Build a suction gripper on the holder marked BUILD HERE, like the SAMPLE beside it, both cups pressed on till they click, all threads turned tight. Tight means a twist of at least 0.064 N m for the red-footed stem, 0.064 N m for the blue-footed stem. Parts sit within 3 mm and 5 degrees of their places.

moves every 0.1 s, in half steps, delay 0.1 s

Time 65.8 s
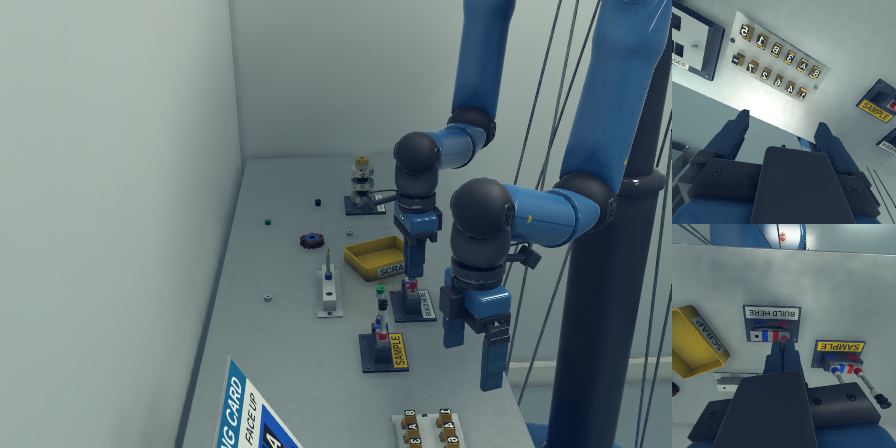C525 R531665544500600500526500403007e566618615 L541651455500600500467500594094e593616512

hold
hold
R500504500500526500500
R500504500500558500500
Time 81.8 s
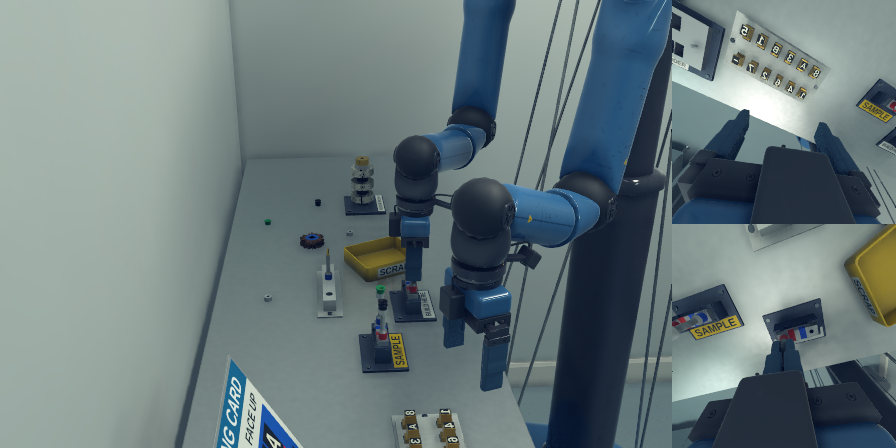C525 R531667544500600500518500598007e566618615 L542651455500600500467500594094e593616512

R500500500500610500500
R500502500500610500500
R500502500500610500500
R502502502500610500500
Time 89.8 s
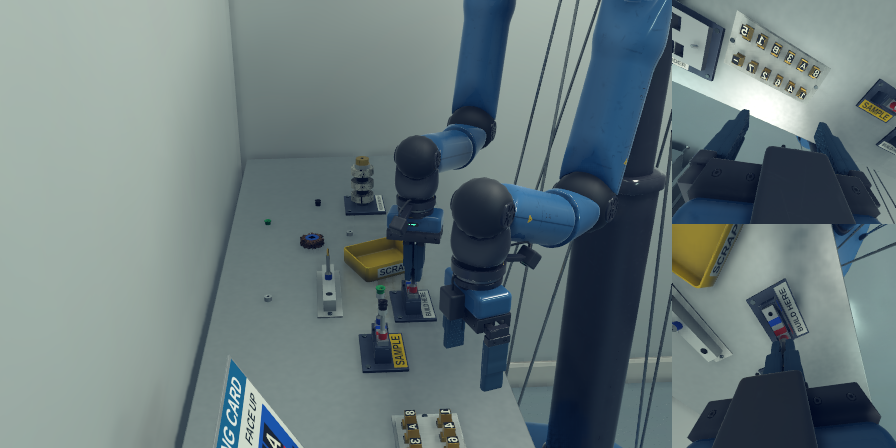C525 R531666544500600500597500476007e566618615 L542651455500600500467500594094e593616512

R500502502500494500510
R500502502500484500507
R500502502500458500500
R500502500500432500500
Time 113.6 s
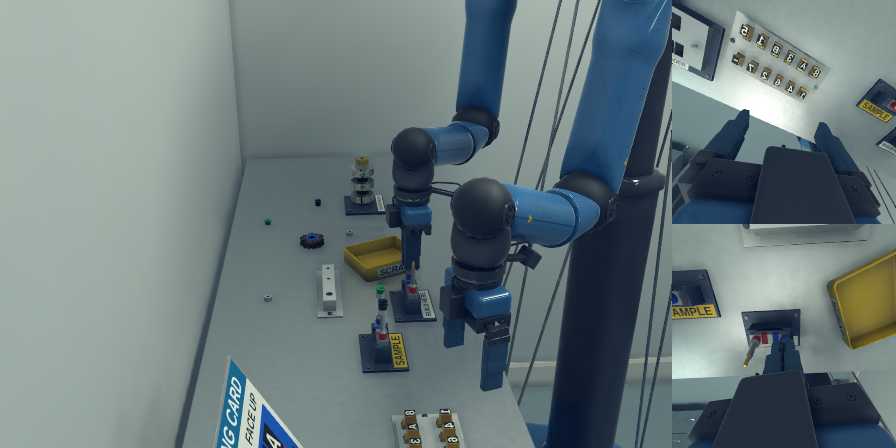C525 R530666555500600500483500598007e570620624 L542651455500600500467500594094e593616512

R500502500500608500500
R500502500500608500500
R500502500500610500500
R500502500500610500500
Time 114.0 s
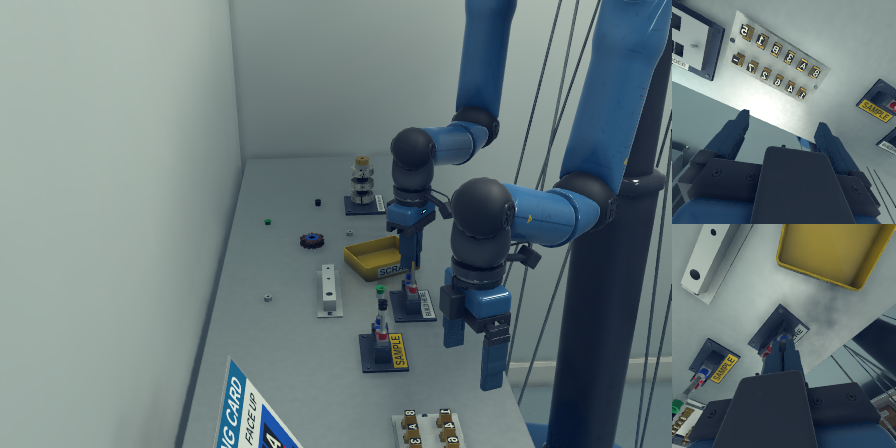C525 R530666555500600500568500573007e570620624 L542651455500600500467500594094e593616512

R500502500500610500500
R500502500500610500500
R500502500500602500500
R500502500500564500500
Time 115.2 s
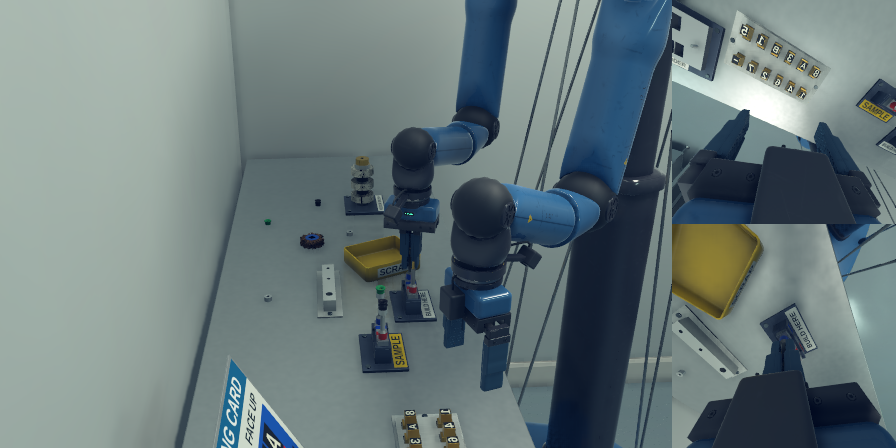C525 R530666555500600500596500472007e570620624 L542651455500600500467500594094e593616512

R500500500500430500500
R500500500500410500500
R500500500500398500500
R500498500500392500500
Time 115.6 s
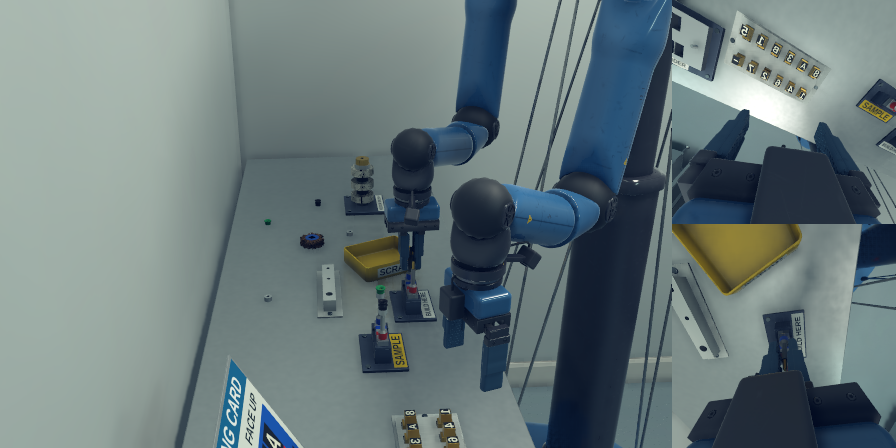C525 R530667555500600500598500518014e570620624 L541651455500600500467500594094e593616512

R500498500500390500500
R500500500500390500500
R502500500500390500500
R502500500500390500500
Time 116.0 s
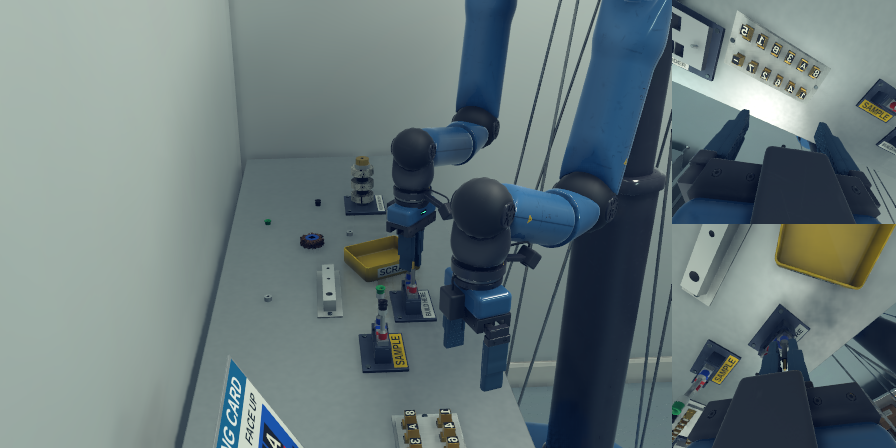C525 R530667555500600500553500585014e570620624 L542651455500600500467500594094e593616512

R500498500500390500500
R500498502500392500500
R500498500500392500500
R500500500500390500500
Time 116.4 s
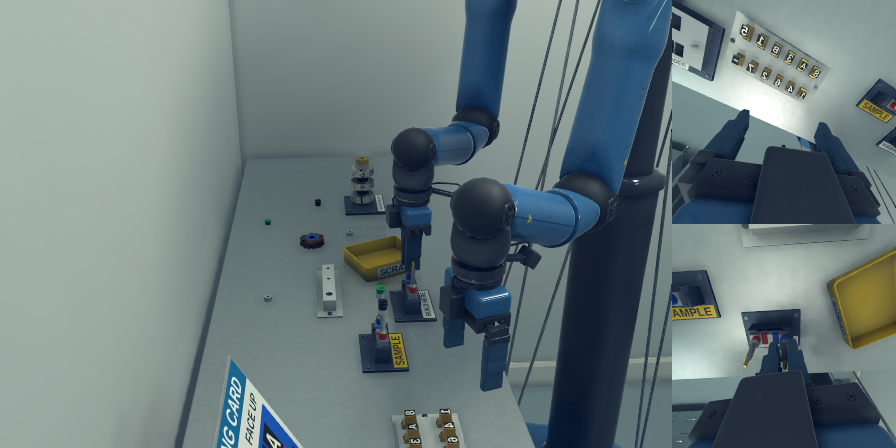C525 R530667555500600500474500596014e570620624 L542651455500600500467500594094e593616512

R500500500500390500500
R500500500500390500500
R500498500500392500500
R500498500500392500500
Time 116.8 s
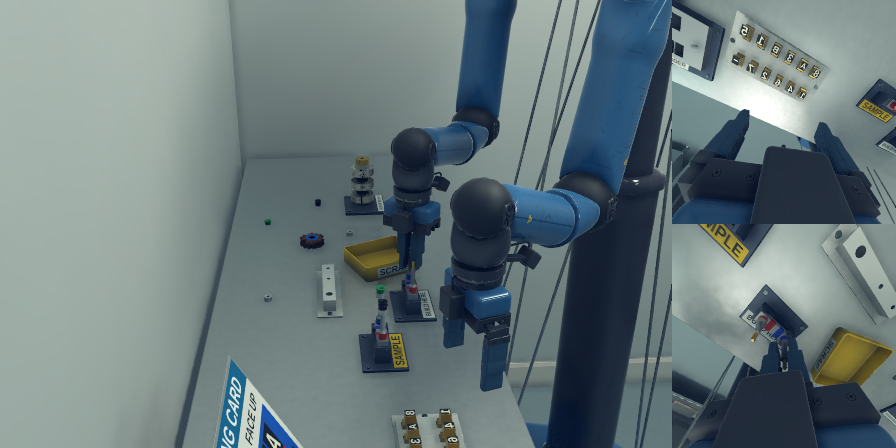C525 R530667555500600500411500546014e570620624 L542651455500600500467500594094e593616512

R500500500500390500500
R500500500500390502500
R500498500500390502500
R502498502500390500500
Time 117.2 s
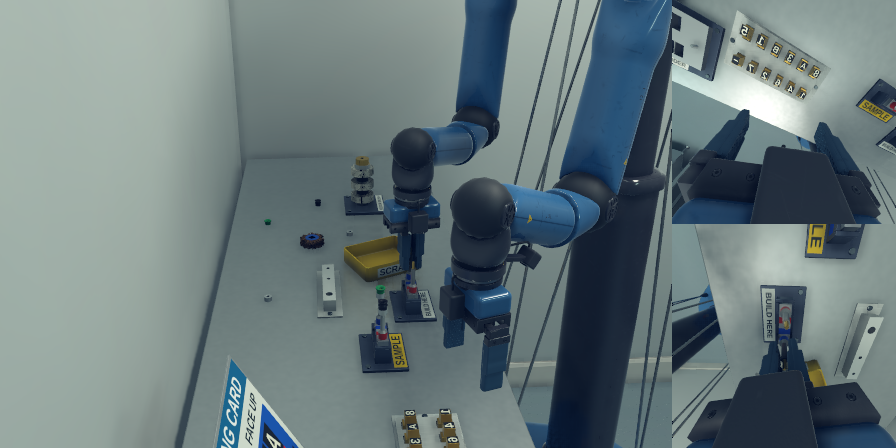C525 R530667555500600500406500466014e570620624 L542651455500600500467500594094e593616512

R500500500500392500500
R500500500500392500500
R500498500500390500500
R500498500500390500500
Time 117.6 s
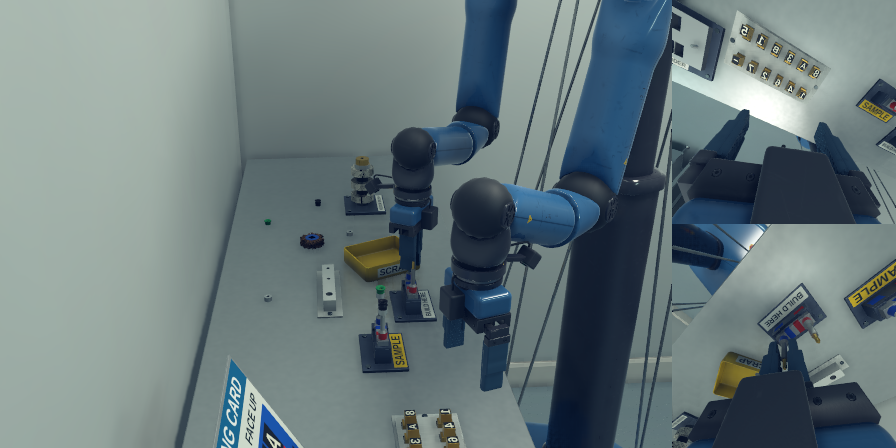C525 R530666555500600500461500408014e570620624 L542651455500600500467500594094e593616512

R500500500500390502500
R500500500500392502500
R502500502500398500500
R500498500500436500500
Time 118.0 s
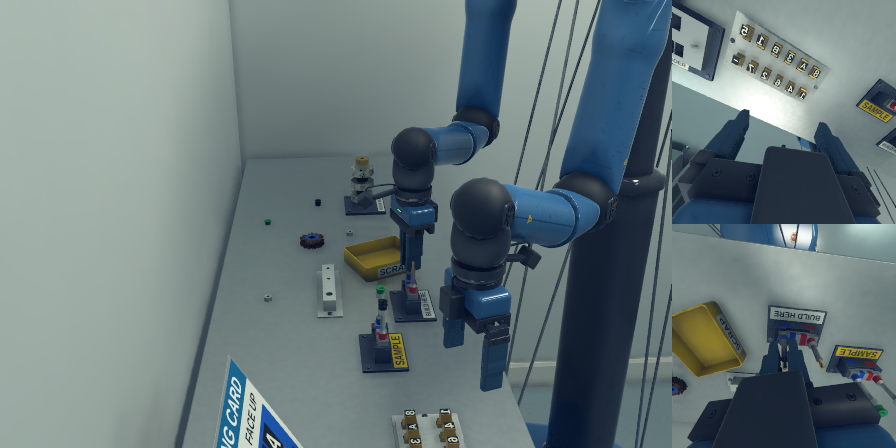C525 R530666555500600500542500409014e570620624 L542651455500600500467500594094e593616512

R500500500500478500500
R500500500
hold
R500498500500502500486
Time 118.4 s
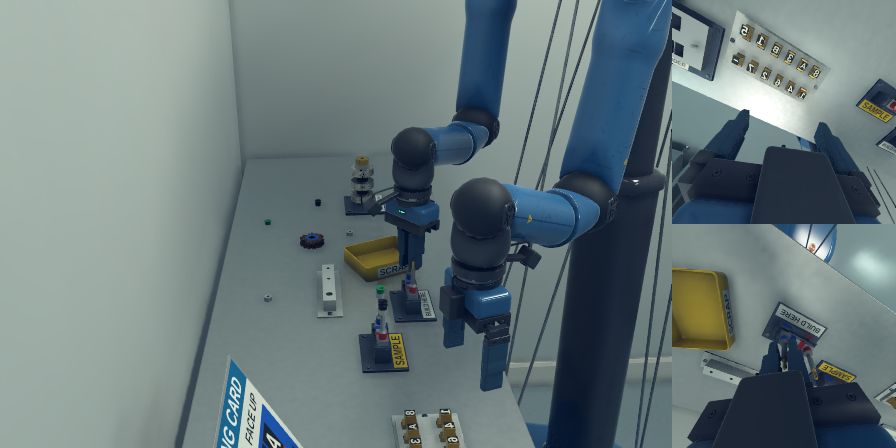C525 R530666555500600500566500425014e570620624 L542651455500600500467500594094e593616512

R500498500500506500500
R500500500500514500500
R500500500500540500500
R500500500500568500500
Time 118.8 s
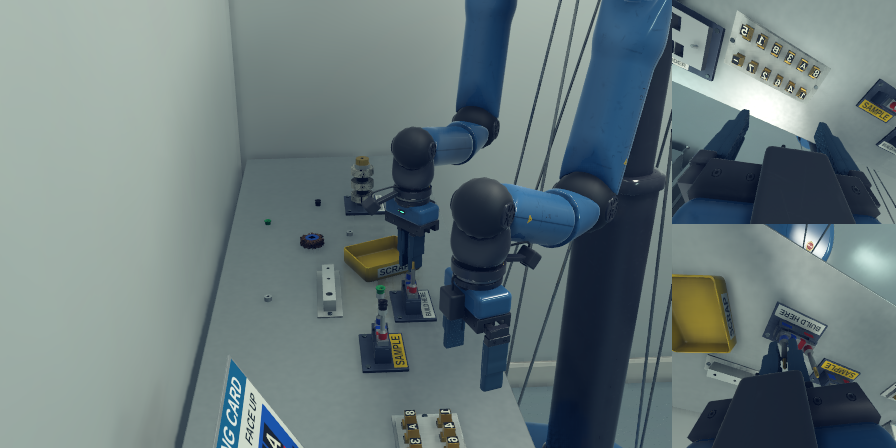C525 R530666555500600500559500419010e570620624 L542651455500600500467500594094e593616512

R500500500500590500500
R500500500500602500500
R500500500500608500500
R500500500500610500500
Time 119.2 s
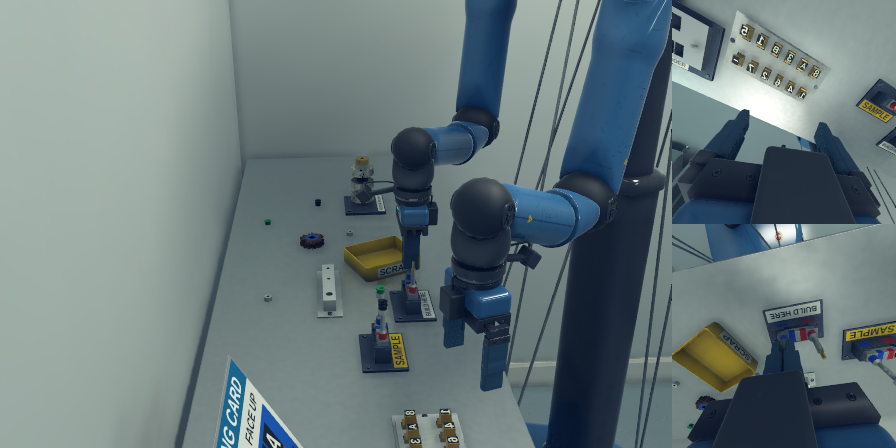C525 R530666555500600500493500400007e570620624 L542651455500600500467500594094e593616512

R500500500500610500500
R500500500500610500500
R500500500500610500500
R500500500500608500500
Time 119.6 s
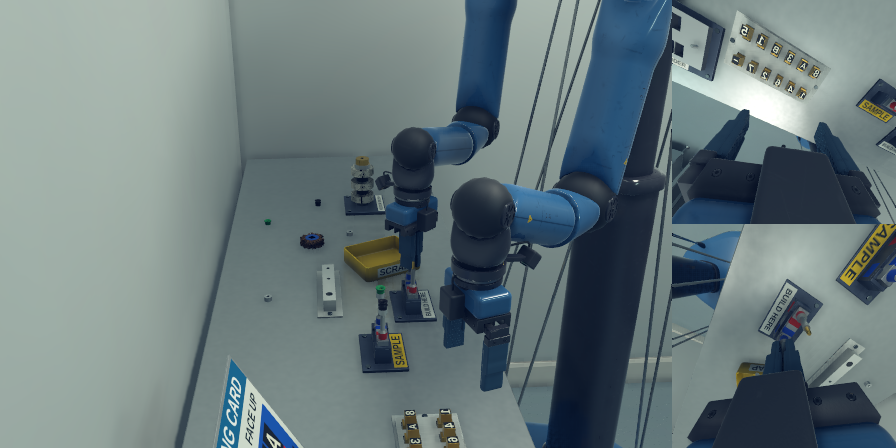C525 R530666555500600500422500438007e570620624 L542651455500600500467500594094e593616512

R500500500500608500500
R500500500498610500500
R500500500498610500500
R500500500500610500500
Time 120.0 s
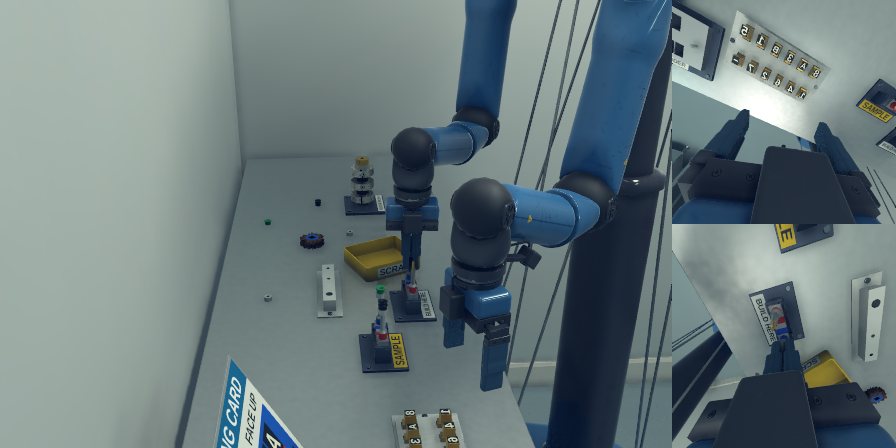C525 R530666555500600500401500516007e570620624 L542651455500600500467500594094e593616512

R500500500500610500500
R500502500500610500500
R500502500500610500500
R500502500500608500500
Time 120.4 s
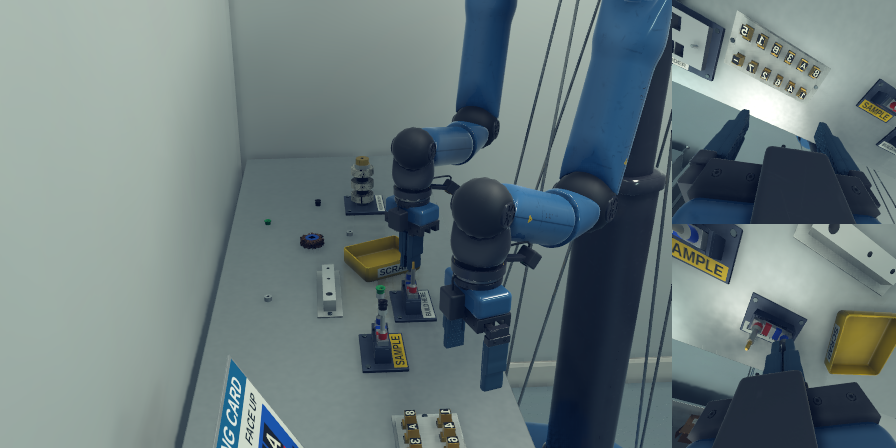C525 R530666555500600500445500583007e570620624 L542651455500600500467500594094e593616512

R500502500500608500500
R500502502500610500500
R500502502500610500500
R500502500500610500500
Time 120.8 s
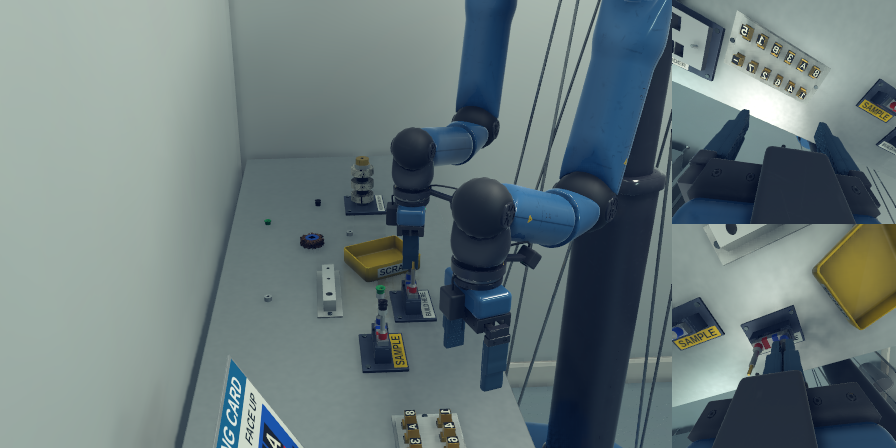C525 R530666555500600500524500597007e570620624 L542651455500600500467500594094e593616512

R500502500500610500500
R500502500500610500500
R500502500500610500500
R500502500500608500500
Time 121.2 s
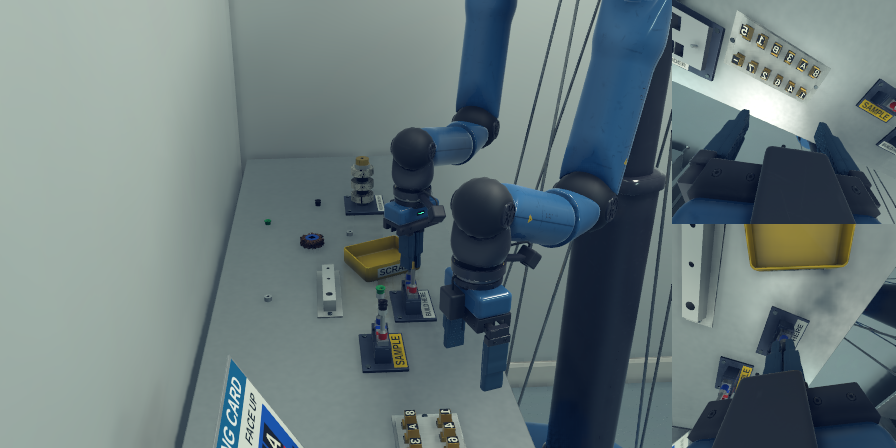C525 R530667555500600500588500548007e570620624 L542651455500600500467500594094e593616512

R500502500500608500500
R500502500500602500500
R500502500500564500500
R500502500500524500500
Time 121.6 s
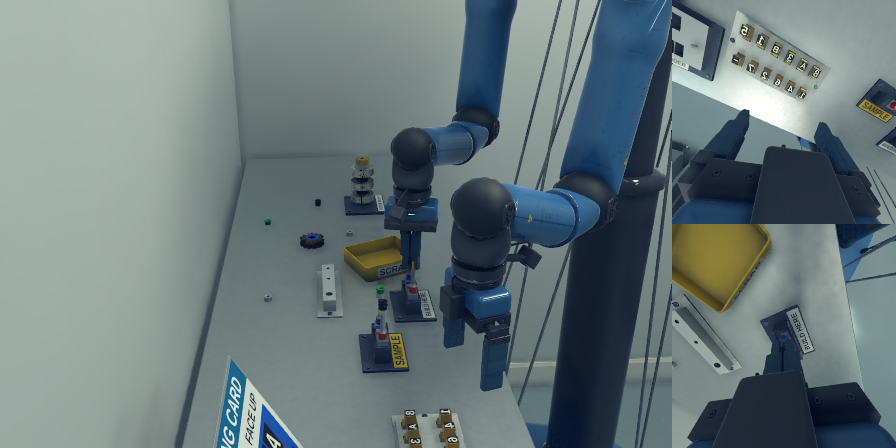C525 R530667555500600500597500475007e570620624 L542651455500600500467500594094e593616512

hold
hold
R500502500500492500510
R500502500500482500507
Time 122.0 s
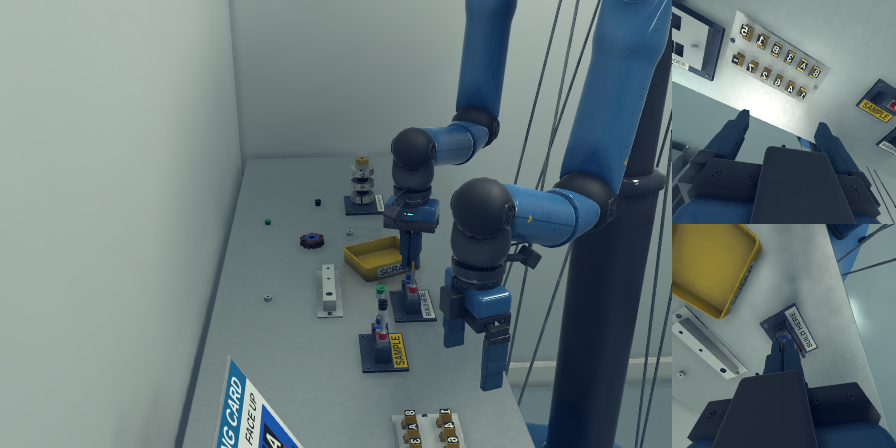C525 R530667555500600500596500471007e570620624 L542651455500600500467500594094e593616512

R500502500500458500500
R500502500500432500500
R500502502500408500500
R500500500500396500500
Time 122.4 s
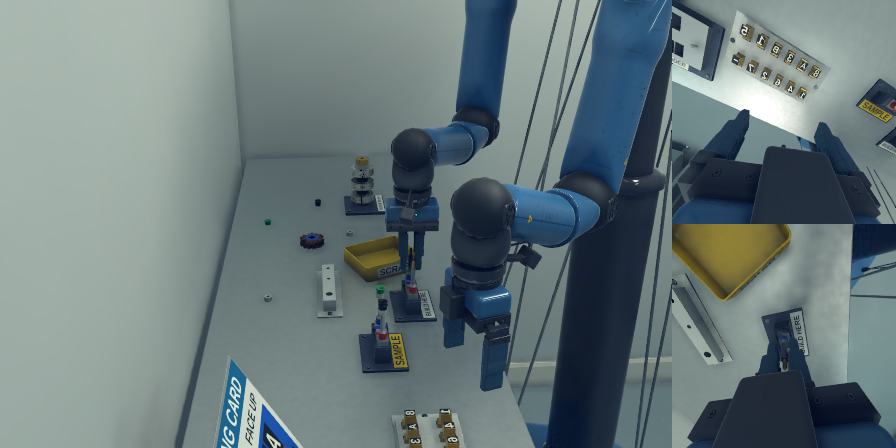C525 R530667555500600500600500508014e570620624 L542651455500600500467500594094e593616512

R502498500500392500500
R502498500500390500500
R500498500500390500500
R500500500500390500500
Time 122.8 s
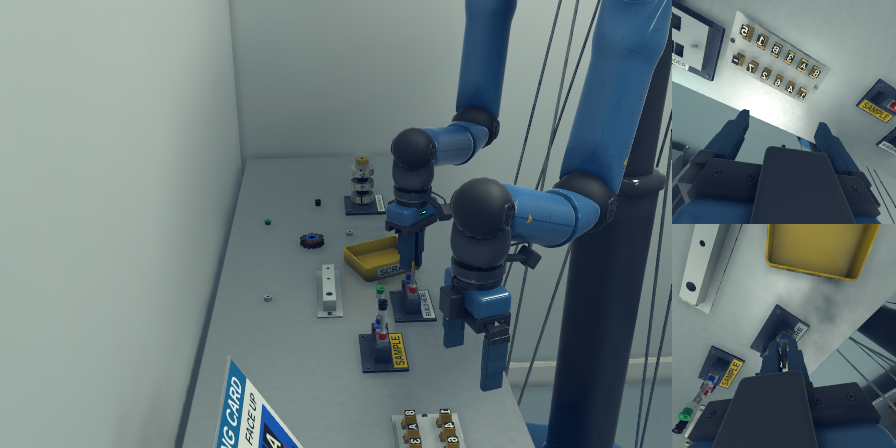C525 R530667555500600500562500579014e570620624 L542651455500600500467500594094e593616512

R500500500500390500500
R500500500500390500500
R500498500500392500500
R500498500500392500500
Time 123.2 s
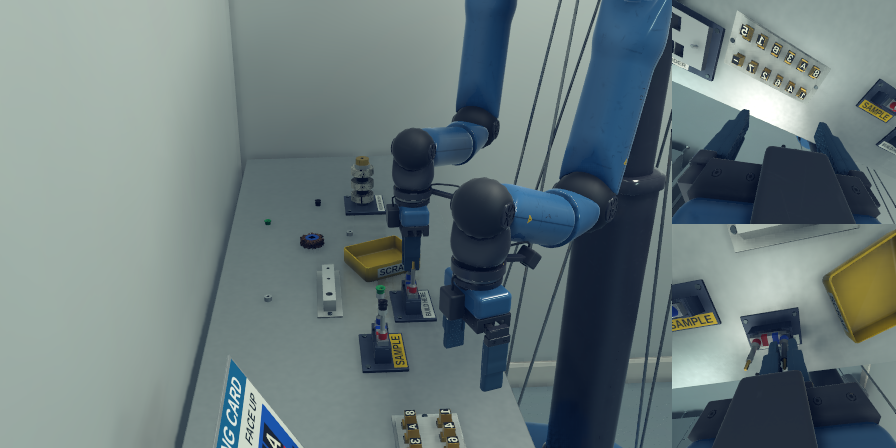C525 R530667555500600500494500600014e570620624 L541651455500600500467500594094e593616512

R500500500500390500500
R500500500500390500500
R500498500500390500500
R500498500500390500500
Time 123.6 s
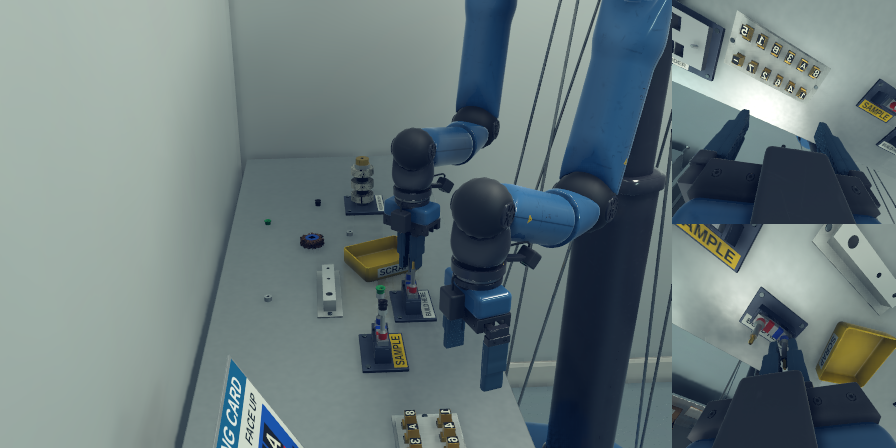C525 R530667555500600500416500555014e570620624 L542651455500600500467500594094e593616512

R500500502500392500500
R500500502500390502500
R500500500500390502500
R502498500500392500500
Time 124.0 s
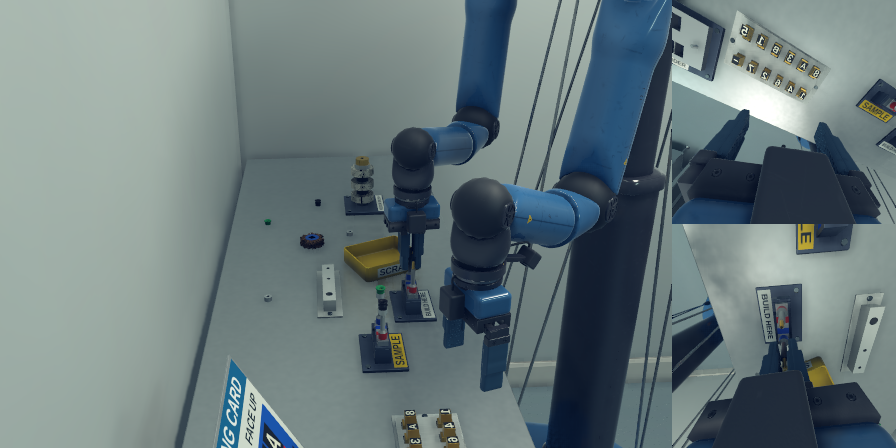C525 R530667556500600500401500486014e570620624 L541651455500600500467500594094e593616512

R502498500500390500500
R500500500500390500500
R500500500500390500500
R500498500500392500500
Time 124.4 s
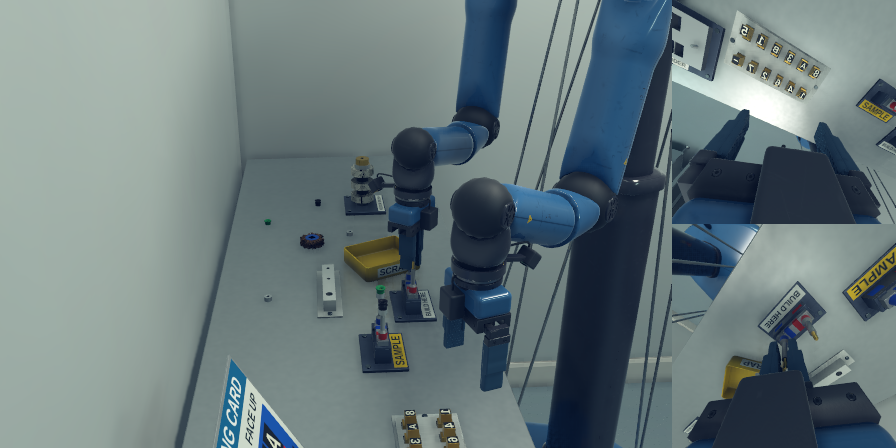C525 R530667555500600500453500412014e570620624 L542651455500600500467500594094e593616512

R500498500500392500500
R500500500500390500500
R500500500500390502500
R500498500500398502500
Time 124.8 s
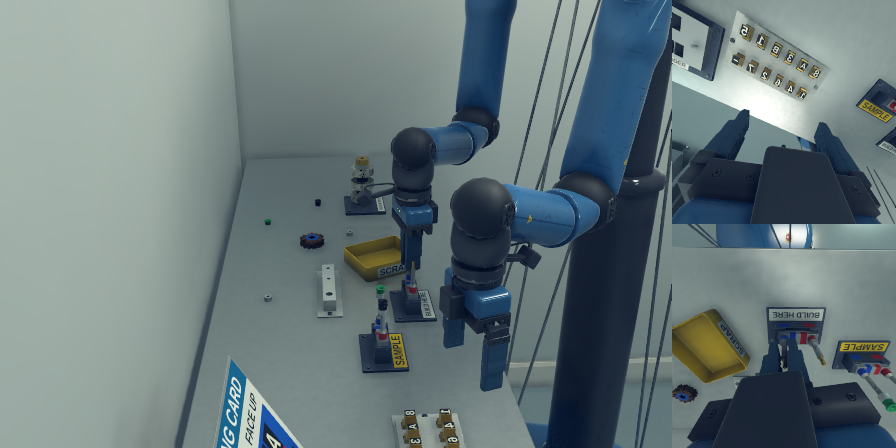C525 R530666555500600500523500403014e570620624 L542651455500600500467500594094e593616512

R500498500500436500500
R500500500500478500500
hold
hold
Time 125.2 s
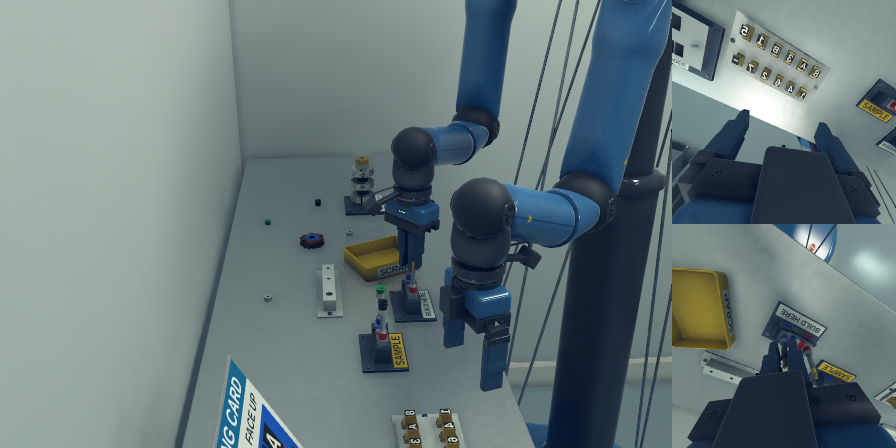C525 R530666555500600500566500425014e570620624 L542651455500600500467500594094e593616512

R500500500500506500486
R500500500500516500500
R500498500500540500500
R500498500500568500500
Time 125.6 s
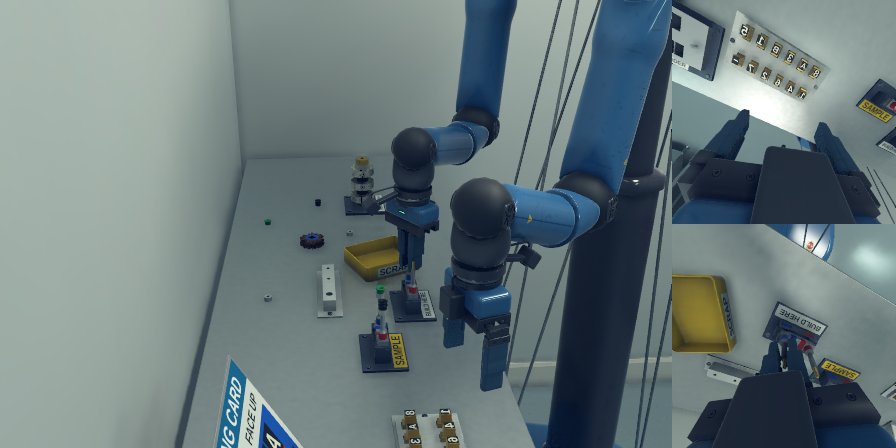C525 R530666555500600500558500419014e570620624 L542651455500600500467500594094e593616512

R500500500500590500500
R502500500500602500500
R502500500500608500500
R500500500500610500500
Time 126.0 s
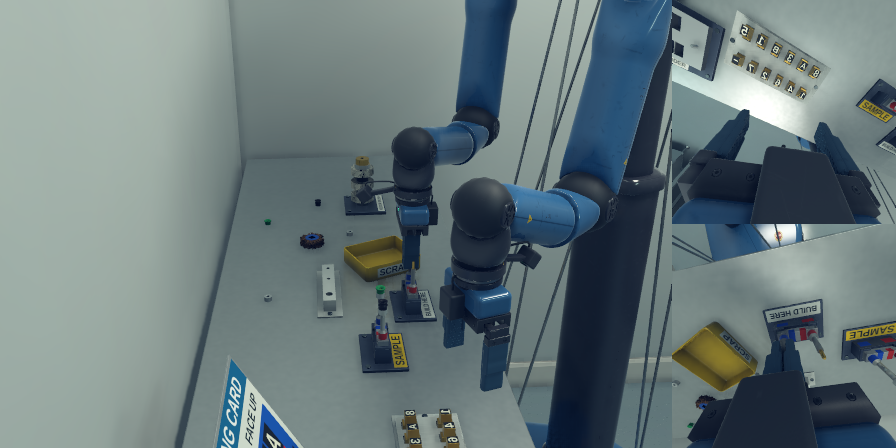C525 R530666555499600500493500400007e570620624 L541651455500600500467500594094e593616512

R500500500498610500500
R500500500498610500500
R500502500500610500500
R500502500500610500500
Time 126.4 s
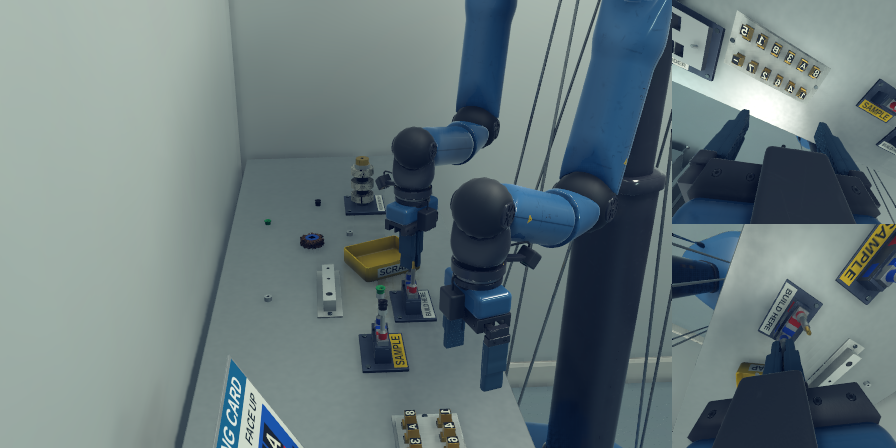C525 R530666555500600500422500438007e570620624 L542651455500600500467500594094e593616512

R500502500500608500500
R500502500498608500500
R500502500498610500500
R500502500498610500500
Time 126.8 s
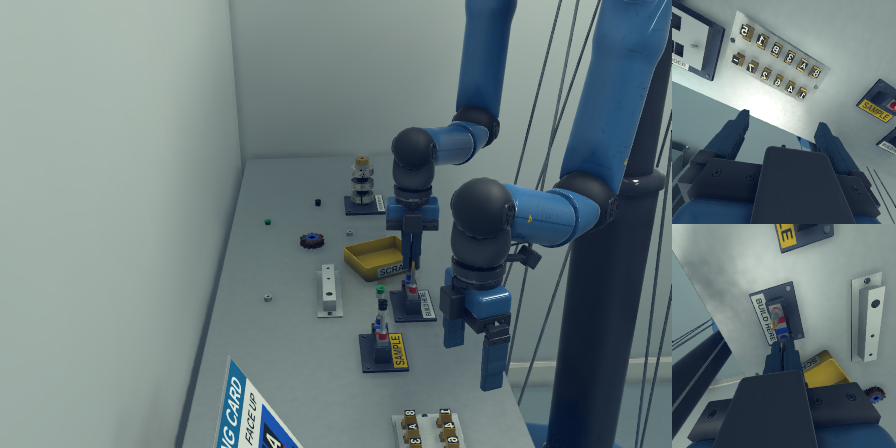C525 R530666555500600500401500515007e570620624 L542651455500600500467500594094e593616512

R500502500500610500500
R500502500500610500500
R500502500500610500500
R500502500498610500500
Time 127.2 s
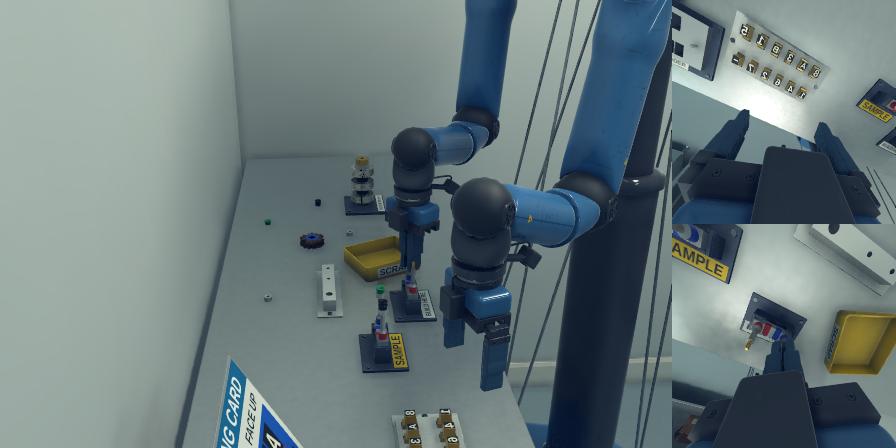C525 R530666555500600500445500583007e570620624 L542651455500600500467500594094e593616512

R500502500498610500500
R500502500500608500500
R500502500500608500500
R500502502500610500500
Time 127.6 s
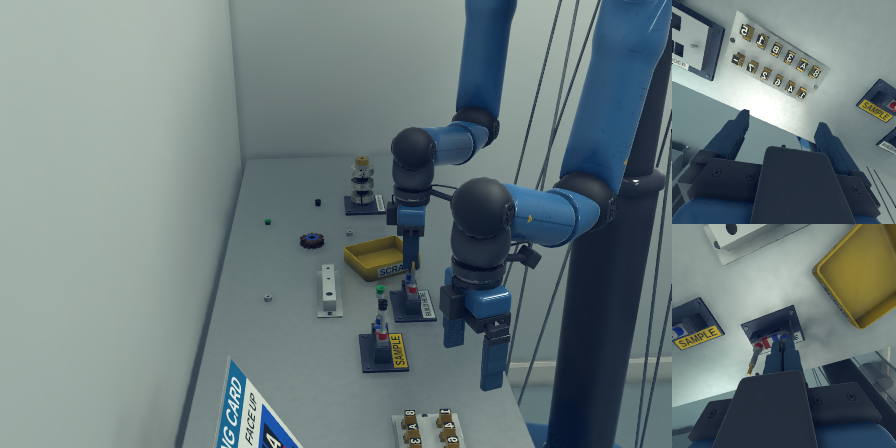C525 R530666555500600500523500597007e570620624 L542651455500600500467500594094e593616512

R500502502500610500500
R500502502500610500500
R500502502500610500500
R500502502500610500500
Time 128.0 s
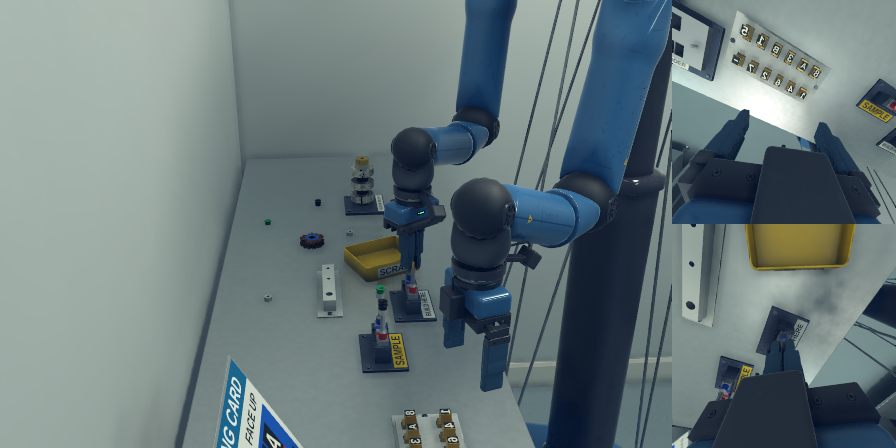C525 R530666555500600500588500548007e570620624 L542651455500600500467500594094e593616512

R500502502500608500500
R500502500500602500500
R500502500500564500500
R500502500500522500500
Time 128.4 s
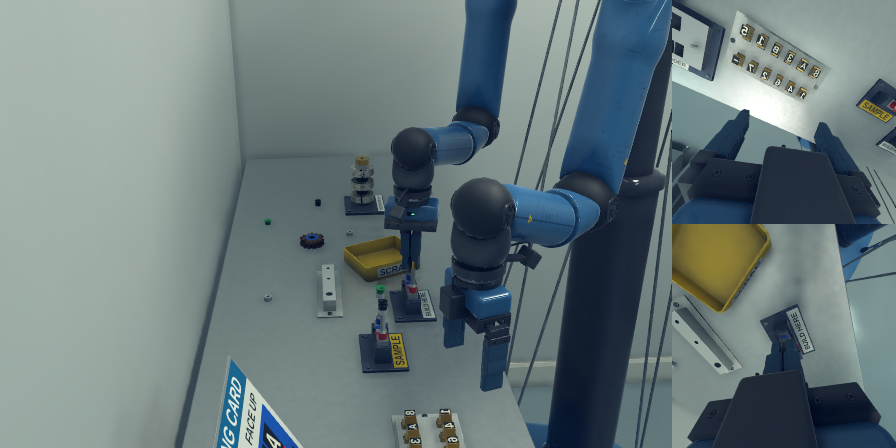C525 R530666555500600500597500474007e570620624 L542651455500600500467500594094e593616512

hold
hold
R500502502500494500510
R500502502500484500507
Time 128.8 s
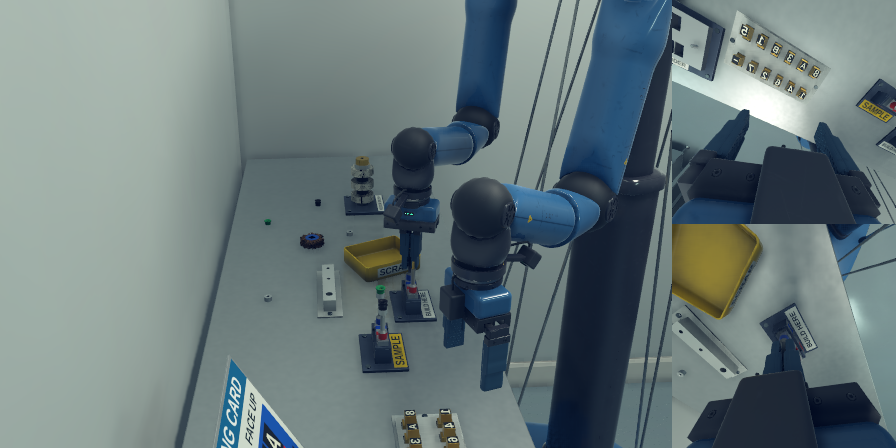C525 R530666555500600500596500471007e570620624 L542651455500600500467500594094e593616512

R500502500500458500500
R500502500500430500500
R500502500500408500500
R500500500500396500500
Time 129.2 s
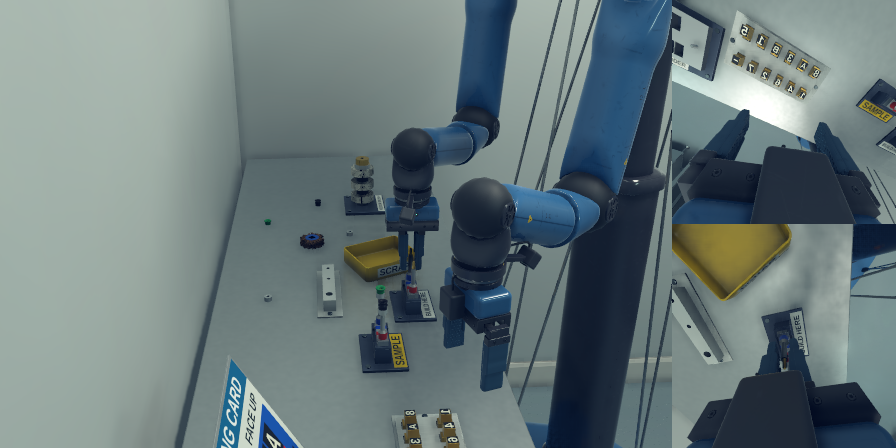C525 R530667555500600500600500509014e570620624 L542651455500600500467500594094e593616512

R500498500500392500500
R500498500500392500500
R500498500500390502500
R500500500500390502500
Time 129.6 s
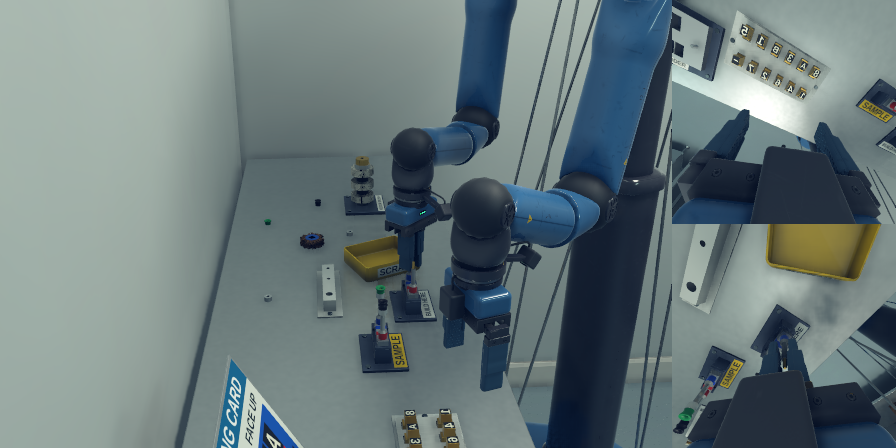C525 R530667555500600500562500579014e570620624 L542651455500600500467500594094e593616512

R502500500500390500500
R502500502500390500500
R500498502500392500500
R500500500502392500500
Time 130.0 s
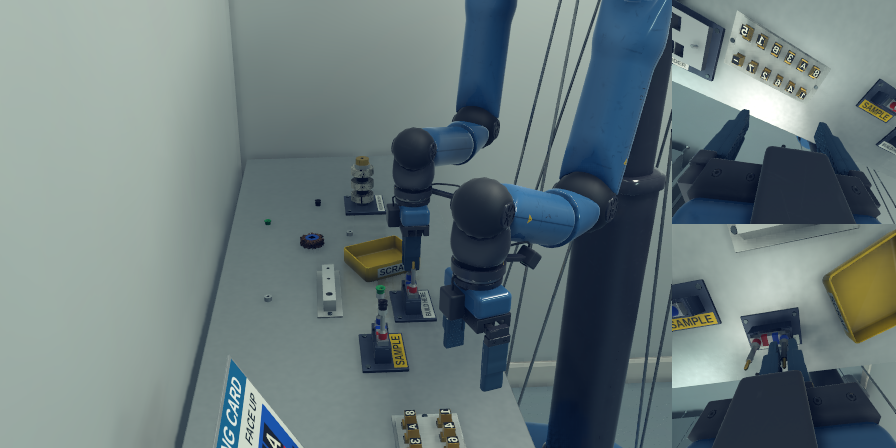C525 R530667556500600499484500599014e570620624 L542651455500600500467500594094e593616512

R500500500502390500500
R500498500500390500500
R500498500500390500500
R500500500500392500500
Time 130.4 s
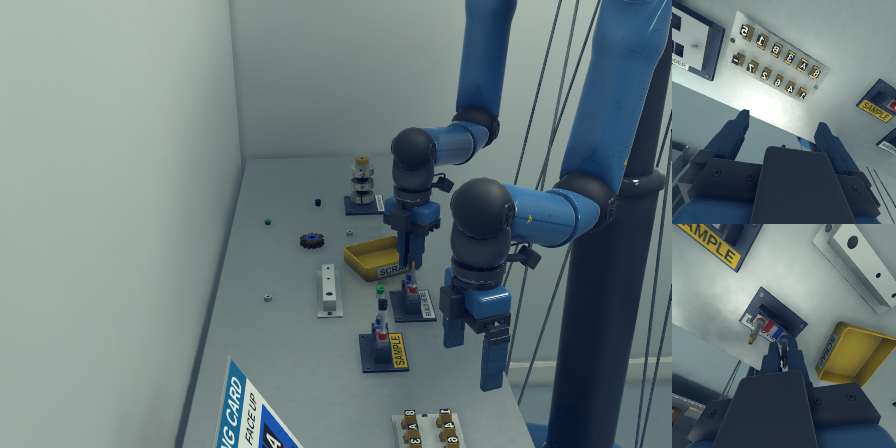C525 R530666555500600500416500555014e570620624 L542651455500600500467500594094e593616512

R500500500500392500500
R500498500500390500500
R500498500500390500500
R500500500500390500500
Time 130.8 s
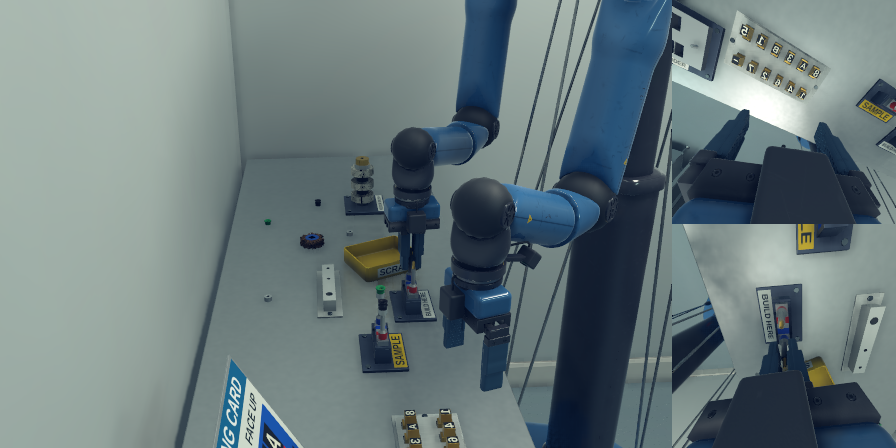C525 R530666556500600500401500486014e570620624 L542651455500600500467500594094e593616512

R500500500500390500500
R500498500500390502500
R500498500500390502500
R502500500500392500500
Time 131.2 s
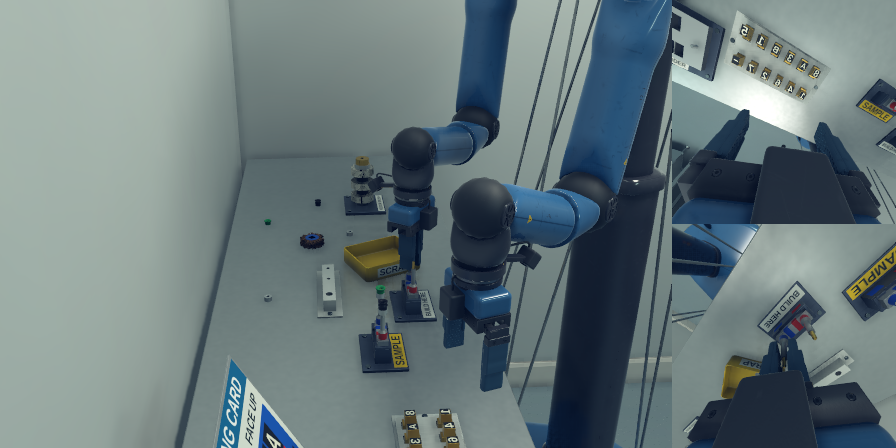C525 R530666555500600500453500412014e570620624 L541651455500600500467500594094e593616512

R502500500500392500500
R500500500500390500500
R500498500500390500500
R500498500500398500500
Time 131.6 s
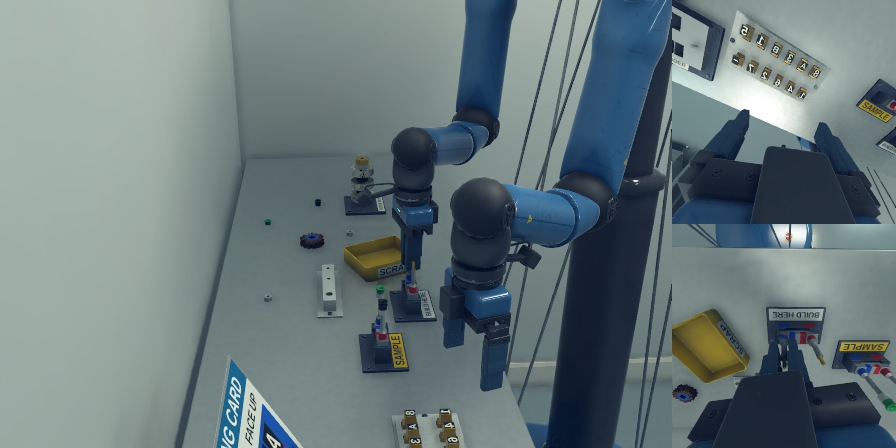C525 R530666555500600500533500405014e570620624 L542651455500600500467500594094e593616512

R500500500500436500500
hold
hold
hold
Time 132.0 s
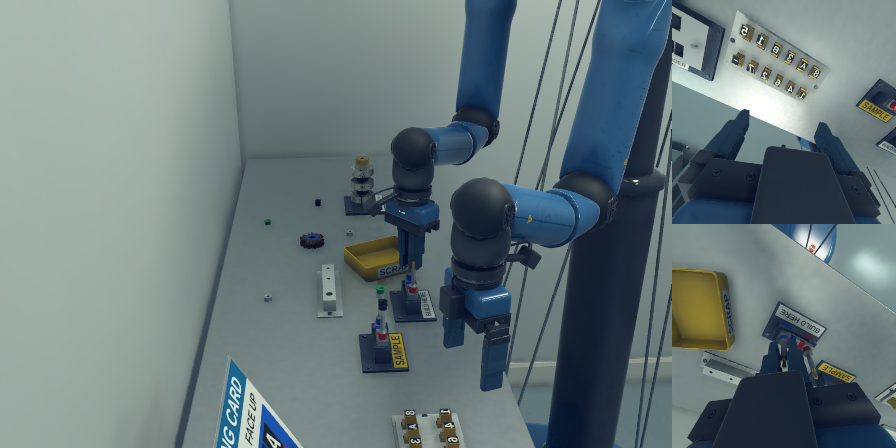C525 R530666555500600500566500425014e570620624 L542651455500600500467500594094e593616512

R500498502500506500486
R500498502500516500500
R500500500500540500500
R500500500500568500500
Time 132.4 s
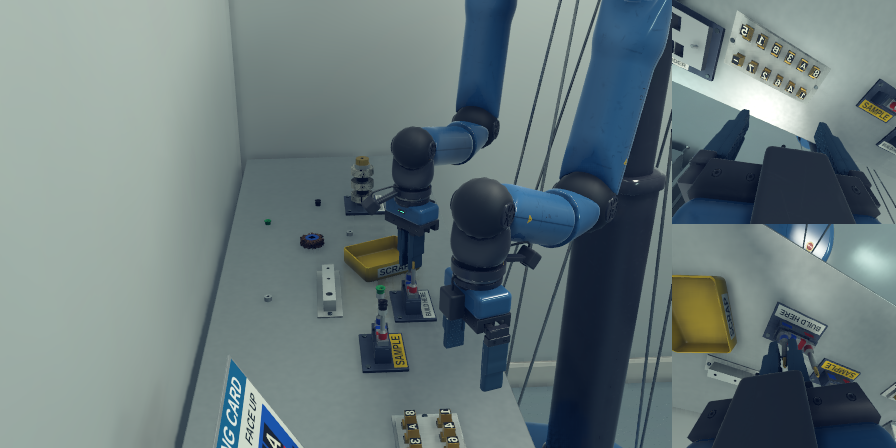C525 R530666556500600500558500419014e570620624 L542651455500600500467500594094e593616512

R500500500500590500500
R500500500500602500500
R500500500500608500500
R500500500500610500500
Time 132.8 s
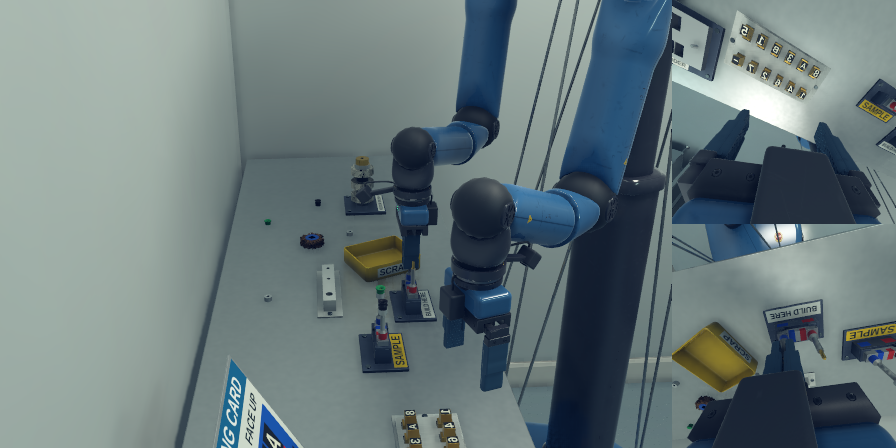C525 R530666555500600500493500400007e570620624 L542651455500600500467500594094e593616512

R500500500500610500500
R500500500500610500500
R500500500500608500500
R500500500500608500500
